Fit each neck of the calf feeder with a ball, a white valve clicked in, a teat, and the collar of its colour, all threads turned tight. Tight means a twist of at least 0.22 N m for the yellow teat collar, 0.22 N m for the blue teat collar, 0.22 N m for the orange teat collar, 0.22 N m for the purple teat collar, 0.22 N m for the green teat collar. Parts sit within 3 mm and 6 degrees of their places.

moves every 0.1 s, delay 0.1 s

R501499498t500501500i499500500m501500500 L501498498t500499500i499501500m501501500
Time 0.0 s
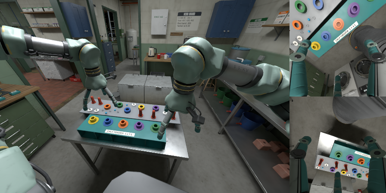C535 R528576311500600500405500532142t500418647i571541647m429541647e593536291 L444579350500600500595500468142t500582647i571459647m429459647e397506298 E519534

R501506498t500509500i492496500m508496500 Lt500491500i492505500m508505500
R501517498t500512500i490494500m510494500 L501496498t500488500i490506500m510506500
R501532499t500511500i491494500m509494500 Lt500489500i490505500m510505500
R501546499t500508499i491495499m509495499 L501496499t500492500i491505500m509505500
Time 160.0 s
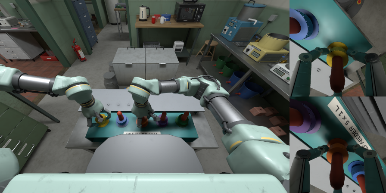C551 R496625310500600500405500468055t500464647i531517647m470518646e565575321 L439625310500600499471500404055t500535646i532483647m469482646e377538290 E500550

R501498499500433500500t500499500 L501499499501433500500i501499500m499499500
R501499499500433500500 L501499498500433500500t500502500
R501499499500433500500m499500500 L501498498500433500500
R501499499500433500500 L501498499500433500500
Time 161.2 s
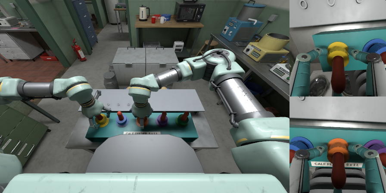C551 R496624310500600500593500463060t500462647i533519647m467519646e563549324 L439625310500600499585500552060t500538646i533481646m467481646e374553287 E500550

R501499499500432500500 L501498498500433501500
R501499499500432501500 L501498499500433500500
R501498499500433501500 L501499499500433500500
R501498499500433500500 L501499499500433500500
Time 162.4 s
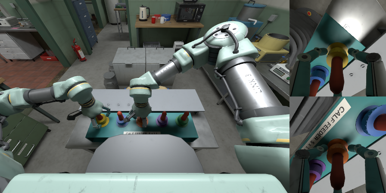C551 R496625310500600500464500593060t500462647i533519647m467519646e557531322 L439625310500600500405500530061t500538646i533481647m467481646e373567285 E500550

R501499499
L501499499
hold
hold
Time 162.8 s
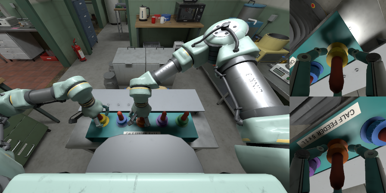C551 R496625310500600500449500586060t500462647i533519647m467519646e556530321 L439625310500600500401500513061t500538646i533481647m467481646e373568285 E500550

hold
hold
L502498499
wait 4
R501499499500502500500t500505500i496497500m504498500 L501499499500502500500t500495500i496503500m504502500
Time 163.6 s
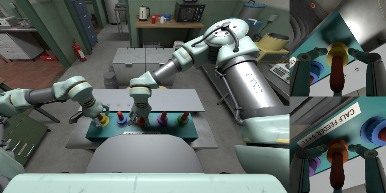C551 R496625310500600500449500586060t500462647i533519647m467519646e556530321 L439625310500600500401500513061t500538646i533481647m467481646e374568285 E500550

R501499499500505500500 L501499499500505500500e500496501
R501499499500512500500t500505500i495497500m504498500 L501499499500512500500i496503500m504502500
R501499499500521500500t500501500i495497500m504498500 L501498499500521500500t500496500i495503500m504502500
R501499499500537500500t500501500i498499500m501499500 L501499498500537500500t500498500i496502499
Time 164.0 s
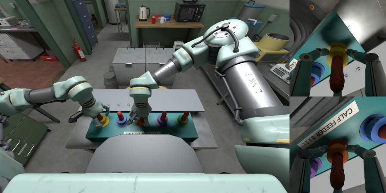C551 R496625310500600500456500590052t500466647i529517647m470518647e556531322 L439625310500600500402500522053t500534646i530483647m470483647e374567285 E500550

R501499499501551500500t500508497i490495496m509494497 L501499499500551500500t500491497i488507495m511506496
R501499499501561500500t500515495i482490492m517489493e509518504 L501499499500561500500t500484495i481512492m520511492
R501499498500565500500t500519493i477487489m522487490 L501499499500564500500t500482493i479514490m522512490
R501499499500566501500t500518494i478487490 L501498499500565500500t500483494
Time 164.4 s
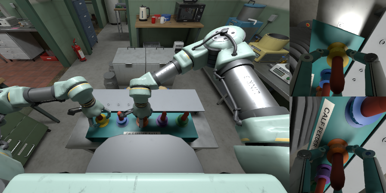C551 R496625310500600500513500599049t500467646i528516646m472517646e558534322 L439625310500600500430500572049t500532646i527483646m471484646e373564285 E500550

R501499499500566500500 L501498499500566500500
R501498498501566500500m520487491 L501498498500566500500
R501498498500566500500 L501498498500566500500
R501498498500566500500 L501498498500566500500
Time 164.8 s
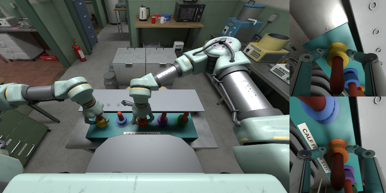C551 R496625310500600500579500562048t500468646i528516646m472517646e560541323 L439625310500600500500500600048t500532646i527483646m472484646e373560286 E500550

R501498499500566500500 L501498498500566500500e501485503
R501498498500566500500 L501498499500566500500
R501498498501566500500 L501498499500566500500i480515491m521510491
R501498498500566500500 L500498499500565500500
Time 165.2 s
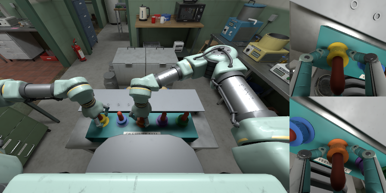C551 R496625310500600500599500490048t500468646i528516646m472517646e563547324 L439625309500600500570500572048t500532646i527483646m472484646e374555287 E500550

R500499499500566500500 L500498499500565500500
R500499499500566500500 L501498499500566500500e502484503
R500498499500566500500 L501498499500566500500
R500498498500566500500 L501498499500566500500
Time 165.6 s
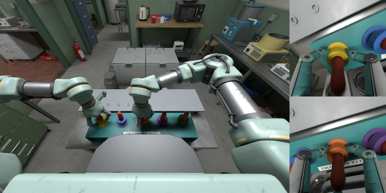C551 R496625310500600500564500423048t500468646i528516646m473517646e564554324 L439625310500600500600500503048t500532646i528484646m472484646e374550288 E500550

R501498499500566500500 L501498499500566500500
R501498499500566500500 L501498499500566500500
R500499499500566500500 L501498499500566500500
R500498499500566500500 L501498499500566500500
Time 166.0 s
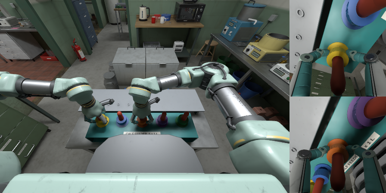C551 R496625310500600500492500400048t500468646i528516646m473517646e565562323 L439625309500600500574500433048t500532646i528484646m472484646e375546288 E500550

R501498499500566500500 L501498499500566500500
R501498499500566500500 L501498499500566500500e506484504
R501499499500565500500 L501498499500565500500
R500498499500561500500m519486491 L501498499500560500500
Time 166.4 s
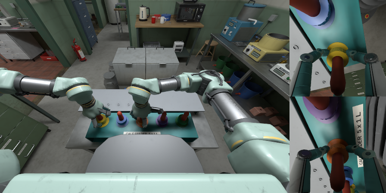C551 R496625310500600500425500434048t500467646i528516646m473516646e565570322 L439625310500600500506500400048t500532646i528484646m472484646e376541289 E500550

R500498499500553500500 L501498499500552500500i481515490
R501498499500535500500 L501498499500535500500
R501498499500518500500 L501498499500519501500
hold
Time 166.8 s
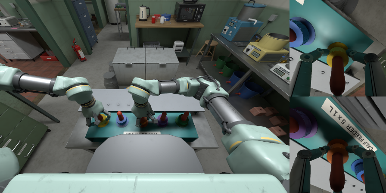C551 R496625310500600500401500484048t500467646i528516646m472516646e565576321 L439625310500600500453500412048t500532646i528484646m473484646e378537290 E500550

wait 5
R501497499 L501497499
hold
hold
R501497499500499500500t500509497i489493496m510493496 L501497499501498500500t500491498i489508497m510506497
R501497499500497500500t500501500i499500500m501500500 L501497499501496500500t500499500i499500500m500500501
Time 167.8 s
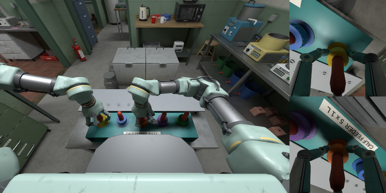C551 R496625310500600500401500487048t500467646i528516646m472516646e565577321 L439625310500600499450499413049t500532646i528484646m473484646e379537290 E500550

R501497499500493500500t500498500i501501500m499501500 L501497499500493500500t500501500i501499500m499499500
R501497499500486501500t500497500i502501500m498501500 L501498499500487500500t500502500i502498500m498499500
R501498499500469501500t500497500i503501500m497502500 L501498499500470500500t500503499i502498499m497499499
R501499498500451500500 L501498499500452500500
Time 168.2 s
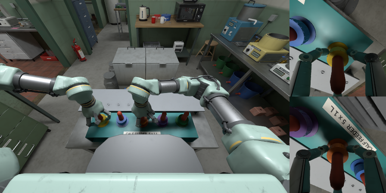C551 R496625310500600500403500476054t500464646i530518647m470517646e565575321 L439625310500600500460500408054t500535647i531483647m471482646e378537290 E500550

R501499498500439500500t500499500i503501500 L501499498500440500500i502499500
R501499499500434500500t500499500 L501499499500435500500t500501500m498499500e497514499
R501499499500433500500t500499500m499501500e500479503 L501499499500434500500t500501501m498499501
R501499499500432500500 L501498499500433500500t500501501
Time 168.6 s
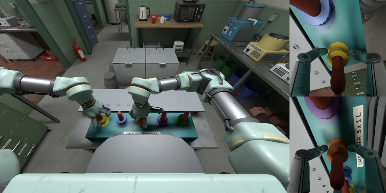C551 R496625310500600500433500426059t500463646i532519647m468518646e565568322 L439625310500600500517500401058t500537646i532482646m468481646e376541289 E500550

R501499499500432500500t500499500 L501499499500433500500i501499500
R501499499500432501500 L501499498500433500500
R501498499500432501500 L500499499500433501500
R501498499500432500500 L500499499500433501500
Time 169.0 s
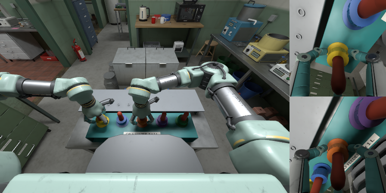C551 R496626310500600500506500400060t500462646i533519647m467519646e565561323 L439626310500600500581499442061t500538647i533481646m467480647e375546288 E500550

R501498499500432500500 L501499499500433501500
R501499499500432500500 L501499499501433500500e498510498
R501499499500432500500 L501498498501433500500
R501499499500432500500 L501498499500433500500
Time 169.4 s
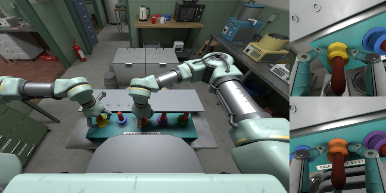C551 R496625310500600500582500443060t500462646i533519647m467519646e563553324 L439625310500600500597500526061t500538647i533481646m467480647e374551288 E500550

R501498499500432501500 L501498499500434500500
R501498499500432501500 L501499499500434500500
R501499499500432500500 L501499499500433500500
R501499498500432500500 L501499499500433500500
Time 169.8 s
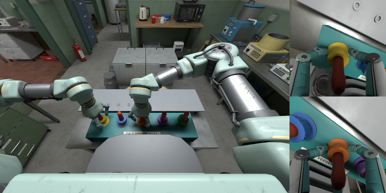C551 R496625310500600500600500509060t500462646i533519647m467519646e562545324 L439625310500600500559500581061t500538647i533481646m467480647e374555287 E500550

R501499498500432500500 L501498499500433500500
R501498499500432500500 L501498499500433501500
R501499499500432500500 L501499499500433501500
R501499499500432500500 L501499499500433500500
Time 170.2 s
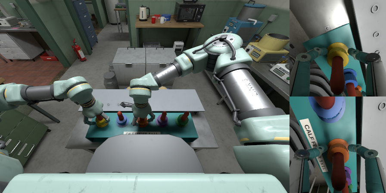C551 R496625310500600500555500583060t500462646i533519647m467519646e560539323 L439625310500600500475500597061t500538647i533481646m467480647e373560286 E500550

R501499499500432500500 L501499499500434500500e500513498
R501499499500432500500 L501498499500434500500
R501498499500437500500 L501498499500439500500
R501499499500445500500 L501499498500447500500
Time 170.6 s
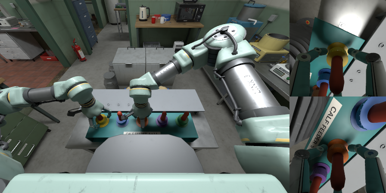C551 R496625310500600500480500598060t500462646i533519647m467519646e557533322 L439625310500600500414500551061t500538647i533481646m467480647e373565285 E500550

R501499499500463500500 L501499499500464500500
R501499499
hold
hold
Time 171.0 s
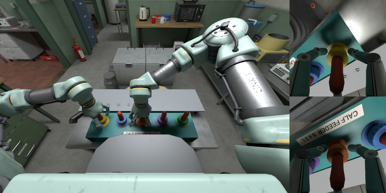C551 R496625310500600500442500581060t500462646i533519647m467519646e555530321 L439625310500600500401500514061t500538647i533481646m467480647e373568285 E500550

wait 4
R501500499
hold
hold
hold
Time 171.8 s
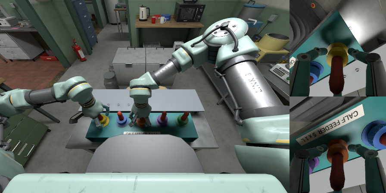C551 R496625310500600500442500581060t500462646i533519647m467519646e555530321 L439625310500600500401500514061t500538647i533481646m467480647e373568285 E500550

R501499498500502500500t500504500i496498500m503498500 L501499499500502501500t500496500i497502500m504503500
R501499498500505500500t500505500i495497500m504498500 L501499499500505501500t500495500i496502500
R501499498500512500500t500505500m504498500 L501499499500512500500t500495500m504503500
R501499499500521500500t500505500i495497500m504498500 L501498499500521500500t500495500i496502500m504503500
R501499499500537500500t500501500i499499500m500499500 L501498498500536500500t500499500i501500500m505502500
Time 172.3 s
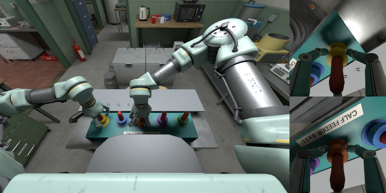C551 R496625310500600500445500583053t500465646i530517647m470518646e555530321 L439625310500600500401500517054t500534647i531482646m470483647e374568285 E500550

R501499499500552500500t500506498i491495497m508494498 L501499498500551500500t500496499i496503499m506502499
R501499499500562500500t500513496i482490493m516489494 L501499498500561500500t500489497i487509496m514507495
R501499499500566500500t500518493i476487489m522486490 L501499498500564500500t500483494i479513492m522511491e500484503
R501499499500566500500t500517494 L501498498500565500500t500482493i479513491m523512489
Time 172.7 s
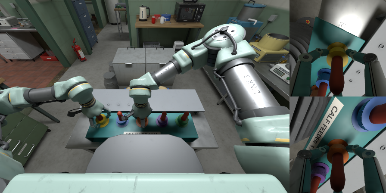C551 R496625310500600500496500600050t500467646i528516647m471517646e557534322 L439625310500600500424500565050t500532647i529483646m471484647e373564285 E500550

R501498498501567500500m520487491 L501498498500566500500
R501498498501567500500 L501498498500566500500
R501498498501567500500 L501498498500566500500m523511490
R501498498500567500500e508522502 L501498498500566500500
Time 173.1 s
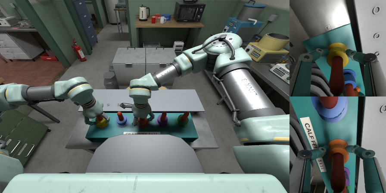C551 R496626310500600500567500574049t500468646i528516646m472517646e559539323 L439626309500600500490500600048t500531646i528483646m471485646e373559286 E500550

R501498498500567500500 L500498498500566500500
R501498498500567500500 L500498498500566500500e501484503
R501498498500567500500 L500498498500566500500
R501498498500567500500 L500498499500566500500
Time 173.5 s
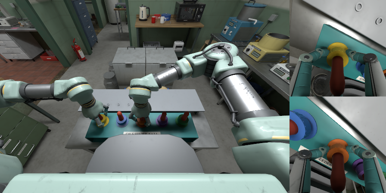C551 R496625310500600500600500505049t500468646i528516646m472517646e562546323 L439625309500600500562500578048t500531646i528483646m471485646e374555287 E500550

R501498498500567500500 L500498499500565500500
R501498497500567500500 L500498499500565500500
R500498497500567500500 L500498499500566500500
R500498498500567500500 L500498499500566500500
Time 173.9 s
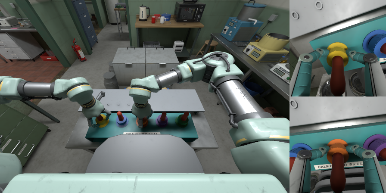C551 R496626310500600500574500433048t500468646i528516646m472517646e564553324 L439626309500600500599500513048t500532646i528483646m471485646e374550287 E500550

R500498498500567500500 L500498499500566500500
R500498498500567500500 L500498499500566500500m523509490e505484504
R500498498500567500500 L500498499500566500500
R500498498500567500500i476489490 L500498499500566500500
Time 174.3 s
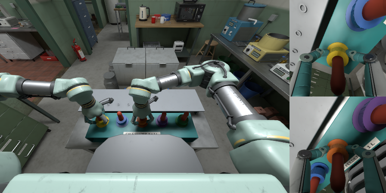C551 R496626310500600500506500400048t500468646i528515646m473517646e565561323 L439626309500600500580500440048t500532646i528483646m471485646e375546288 E500550

R500498498500567500500 L500497499500566500500
R500498498500567500500i475492490m518484492e500528495 L500498499500566500500
R500498498500567500500 L500498500500566500500i482515492m525507490
R500497498500563500500i474493490m516483492 L500497500501562500500
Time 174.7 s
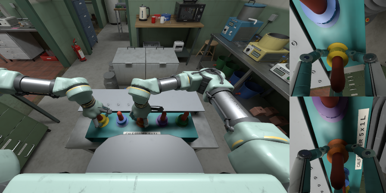C551 R496626310500600500434500425048t500468646i529513646m474519646e565569322 L439626309500600500517500401048t500531646i527482646m471486646e376541289 E500550

R500498498500555500500 L501497500501554500500
R500498498500537500500i474495490m515481491 L501497500501537500500i484520491m527503490
R500498499500520500500i472501490m512476491 Li487526491m528497491
Ri471506491m509472492 Li490530491m529493491
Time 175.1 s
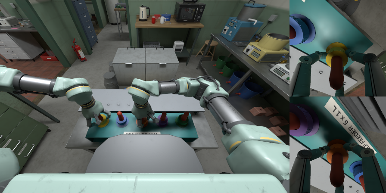C551 R496626310500600500402500478048t500468646i531506646m478524645e565577321 L438626309500600500457500410048t500530646i523474645m470494645e378538290 E500550

R500497500t500517494i472509491m509470491 L503497500i491532491m529491491
Ri472510492m509468491
hold
R500497501500503501500t500509497i487501496m508486496 L503497500501505500500t500492497i492516496m515498496
R500497501500505501500t500499500i500499500m501500500 L503497500501506500500t500499500i499500500m500501500
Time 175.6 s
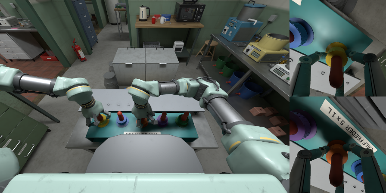C551 R497626309501600500401501483047t500468646i528507646m477524646e565577321 L438626309500600499454500411048t500530646i523474645m470494645e378537290 E500550

R500498501500506501500t500499500i502500500m499501500 L503497500501507500500t500501500i501499500m499499500
R500498500500505500500t500498500i502502500m497501500 L503497500500506500500t500502500i504499500m499497500
R501495500500504500500t500497500i502503500m496501500 L502494500500501500500t500503500i505499500m499496500
R501488499t500495500i505507500m493499500 L502488500500493500500t500506500i507501501m495493500
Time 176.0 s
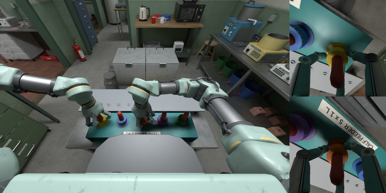C551 R496626310500600500401500488053t500465646i532507646m476526646e565578321 L439626310500600500448500414054t500534646i524472645m466495646e378537290 E500550

R501477499i506508500m493496500 L501477499500484501500t500506500i506505501m495492500
R501465498t500498500i502510500m494495500 L501466498500476501500i506506501m499489501
R500453499501499500500i499507500m496496500 L501454498500471500500i504505500m502492501
R501444499 L501444498500468500500i503503500m503495501e496473484
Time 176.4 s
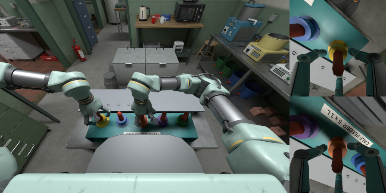C551 R496618310500600500400500490063t500461646i536516646m468522646e564574321 L439618310500600500465500406063t500540646i532477646m463484646e377534288 E500550

R511447502500498500500m498498500 L493447505500467500500i502502500
R529460507i499501500 L479459518500467500500m501499500
R547477513 L465476529500467500500
R558489517 L456489537500467500500
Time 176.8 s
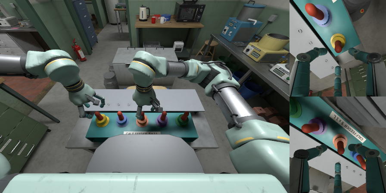C551 R501602312500600500401500488063t500461646i535519646m466520646e566561324 L435602313500600500503500400063t500540646i534480646m466481647e375526282 E500550

R562496519500499500500 L455496537500467501500
R563498519 L458498534500467501500
R563499518 L466499527500470501500
R563499518 L476500519500474501500
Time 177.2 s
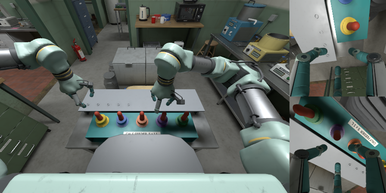C551 R519600317500600500401500487063t500461646i534520646m466520646e587558318 L421600324500600500537499407063t500540646i534480646m466481647e371529276 E500550

R563499518500499500500 L485501511500481501500
R563499518
R560499517
R553499515 L500499500501499500500
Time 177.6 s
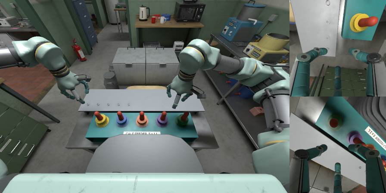C551 R540600324499600500401499487063t500461646i534520646m466520646e607556308 L414601329500600499559499419063t500540646i534480646m466481647e370530276 E500550

R543500512501499499500
R531501509
R520501505
hold
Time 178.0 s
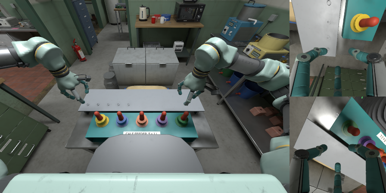C551 R556601330500600500401500486063t500461646i534520646m466520646e618554299 L414601330500600500560500420063t500540646i534480646m466481647e369530276 E500550

R504499500500500500500
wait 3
R500499499
hold
R499499499
hold
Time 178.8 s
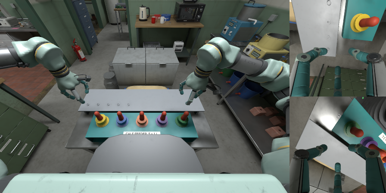C551 R558601330500600500401500486063t500461646i534520646m466520646e619554298 L414601330500600500559500420063t500540646i534480646m466481647e369530276 E500550

R499499499
hold
hold
L500499498
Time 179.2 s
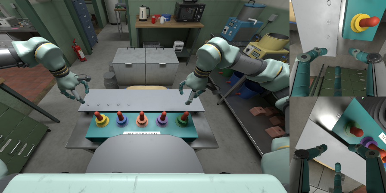C551 R558601330500600500401500486063t500461646i534520646m466520646e619554298 L414601330500600500559500420063t500540646i534480646m466481647e369530276 E500550

hold
hold
hold
hold
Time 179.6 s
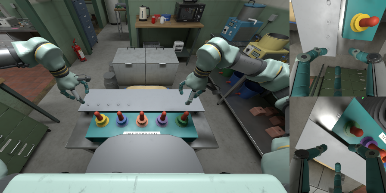C551 R557601330500600500401500486063t500461646i534520646m466520646e619554298 L414601330500600500559500420063t500540646i534480646m466481647e369530276 E500550

hold
hold
hold
hold
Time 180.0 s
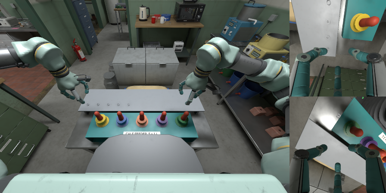C551 R557601330500600500401500486063t500461646i534520646m466520646e619554298 L414601330500600500559500420063t500540646i534480646m466481647e369530276 E500550

done
